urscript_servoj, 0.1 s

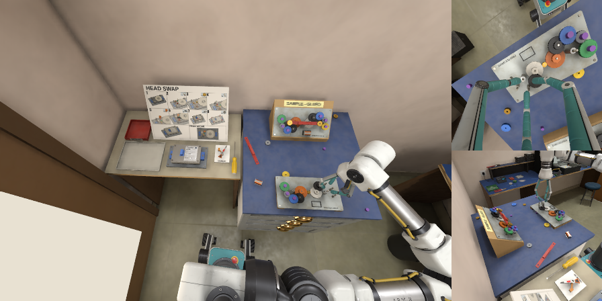R joints 113 84 -91 129 102 -102 12, 425 -405 95, 0 0 -100, 83 56 0, 29, tips 0 -22 200, 18 10 200, -18 11 200. Torso joints 295. Base. Camera 109 -3 907, 47 7 -88, 13 -99 -1
servoj([1.9685, 1.4681, -1.5949, 2.2508, 1.7795, -1.7751, 0.2078])
rq_move(212)
set_thumb([0.000, -0.022, 0.200])
set_index([0.018, 0.010, 0.200])
set_middle([-0.018, 0.011, 0.200])
set_torso([0.295])
set_base([0.000, 0.000, 0.0000])

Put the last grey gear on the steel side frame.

servoj([1.9453, 1.3336, -1.5898, 2.2069, 1.7792, -1.7487, 0.2332])
rq_move(200)
set_thumb([0.000, -0.026, 0.200])
set_index([0.022, 0.012, 0.200])
set_middle([-0.022, 0.013, 0.200])
set_base([0.000, 0.000, -0.0003])
